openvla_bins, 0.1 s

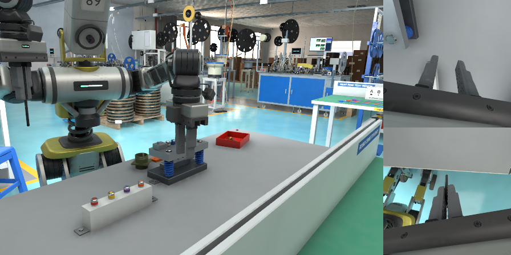R -386 -77 667, -2 97 24, -41 21 -89, 5. L -15 57 700, -3 97 23, 57 21 -79, 32. Base. Camera 1143, 2 -97 -24

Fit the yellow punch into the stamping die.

128 128 128 128 128 128 0 128 128 128 128 128 128 74 128 128 116
